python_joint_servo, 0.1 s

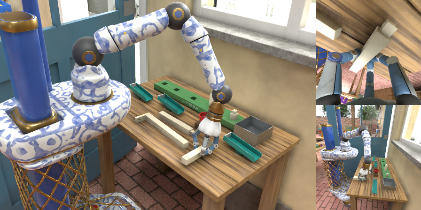R joints 26 64 -24 94 23 41 29, 344 -321 35, -26 6 -96, 1 -100 -7, 18, tips 0 -27 146, 4 10 141, -6 10 141. Torso joints 581. Base. Camera -445 -968 800, 57 66 -48, 76 -65 1
arm.servo_j([0.461, 1.119, -0.418, 1.634, 0.398, 0.716, 0.513])
arm.gripper.move(0.018)
arm.move_thumb(0.000, -0.027, 0.146)
arm.move_index(0.004, 0.010, 0.141)
arm.move_middle(-0.006, 0.010, 0.141)
torso.move(0.581)
base.move(0.000, 0.000, 0.000)

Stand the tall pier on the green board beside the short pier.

arm.servo_j([0.450, 1.065, -0.436, 1.661, 0.384, 0.747, 0.513])
arm.gripper.move(0.017)
arm.move_thumb(0.000, 0.007, 0.127)
arm.move_index(-0.020, -0.012, 0.116)
arm.move_middle(0.017, -0.009, 0.119)
